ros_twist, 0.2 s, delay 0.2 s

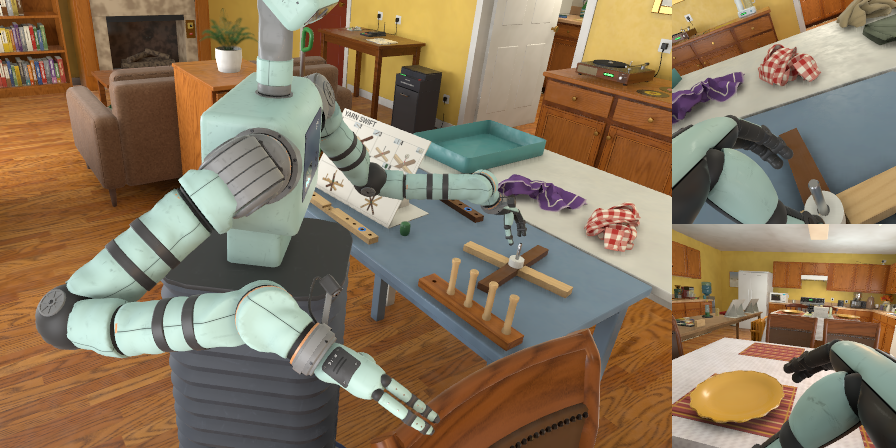R 272 -473 1111, 71 23 -66, 52 -81 28, 81, tips 13 -10 103, 18 89 104, 3 90 105. L 593 394 905, 37 -23 -90, -56 -83 -1, 54, tips 13 -6 105, 20 -72 106, 6 -73 106. Base. Camera 220 -968 1606, -8 88 -47, 99 12 5

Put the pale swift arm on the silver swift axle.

right_twist: {linear: {x: 0.000, y: 0.000, z: 0.000}, angular: {x: 0.00, y: 0.00, z: 0.00}}
right_gripper: {position: 0.081}
right_thumb: {thumb_x: 0.000, thumb_y: 0.000, thumb_z: 0.000}
right_index: {index_x: 0.000, index_y: 0.000, index_z: 0.000}
right_middle: {middle_x: 0.000, middle_y: 0.000, middle_z: 0.000}
left_twist: {linear: {x: 0.000, y: 0.004, z: 0.000}, angular: {x: 0.00, y: 0.00, z: 0.00}}
left_gripper: {position: 0.054}
left_thumb: {thumb_x: 0.000, thumb_y: 0.000, thumb_z: 0.000}
left_index: {index_x: 0.000, index_y: 0.000, index_z: 0.000}
left_middle: {middle_x: 0.000, middle_y: 0.000, middle_z: 0.000}
cmd_vel: {linear: {x: 0.000, y: 0.000}, angular: {z: 0.00}}
